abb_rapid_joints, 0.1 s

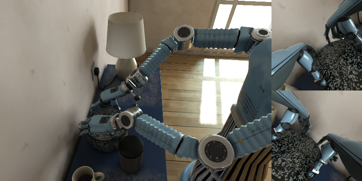R joints 87 33 -105 63 48 -27 80, 722 -40 98, 0 7 -100, 98 17 1, 74, tips 16 22 126, 16 156 127, 7 69 81, -9 63 71, -21 60 62. L joints 60 31 -48 61 41 -43 31, 729 85 98, -1 -7 -100, -98 21 0, 108, tips 16 -23 126, 25 -155 127, 7 -155 127, -11 -156 122, -28 -155 103. Torso joints 424. Camera 543 591 776, 4 -77 -64, -100 -7 2
T_ROB_R: MoveAbsJ [87.2,33.2,-105.1,63.2,48.2,-26.5,80.1], vmax, fine, tool0;
T_ROB_R: g_MoveTo 73.6;
T_ROB_R: Set_thumb [16.0,22.2,126.3];
T_ROB_R: Set_index [16.2,155.6,127.3];
T_ROB_R: Set_middle [6.9,68.9,81.0];
T_ROB_R: Set_ring [-9.1,62.7,71.0];
T_ROB_R: Set_little [-20.7,60.3,62.4];
T_ROB_L: MoveAbsJ [59.8,31.3,-47.7,61.1,41.3,-43.4,30.8], vmax, fine, tool0;
T_ROB_L: g_MoveTo 108.0;
T_ROB_L: Set_thumb [16.4,-22.6,126.3];
T_ROB_L: Set_index [24.6,-155.2,127.1];
T_ROB_L: Set_middle [6.6,-155.0,127.2];
T_ROB_L: Set_ring [-11.0,-155.9,122.3];
T_ROB_L: Set_little [-28.1,-155.4,103.2];
Set_torso [423.7];

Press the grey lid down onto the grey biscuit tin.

T_ROB_R: MoveAbsJ [86.8,32.6,-105.5,62.4,48.9,-26.2,79.6], vmax, fine, tool0;
T_ROB_R: g_MoveTo 72.4;
T_ROB_R: Set_thumb [16.2,22.6,126.5];
T_ROB_R: Set_index [16.3,154.6,127.6];
T_ROB_R: Set_middle [6.9,68.6,80.5];
T_ROB_R: Set_ring [-9.2,62.7,70.7];
T_ROB_R: Set_little [-20.0,60.4,62.3];
T_ROB_L: MoveAbsJ [59.4,31.2,-47.8,60.9,40.9,-42.8,31.0], vmax, fine, tool0;
T_ROB_L: Set_thumb [15.4,-22.6,126.3];
T_ROB_L: Set_index [24.7,-155.0,127.5];
T_ROB_L: Set_ring [-10.9,-155.8,122.2];
T_ROB_L: Set_little [-28.0,-155.4,103.1];
Set_torso [422.9];
